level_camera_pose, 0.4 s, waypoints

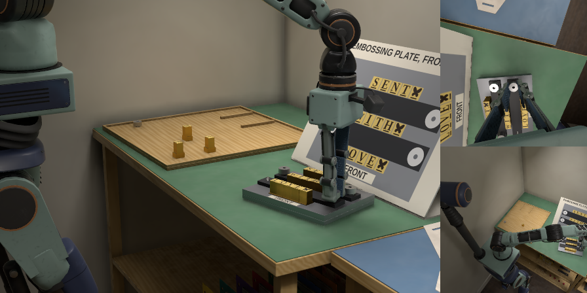R 196 443 1236, 0 100 0, -58 0 -82, 20. Base. Camera 498, 0 28 96, 100 2 0
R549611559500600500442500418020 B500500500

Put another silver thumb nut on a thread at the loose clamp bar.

R549611559499600500400499498000
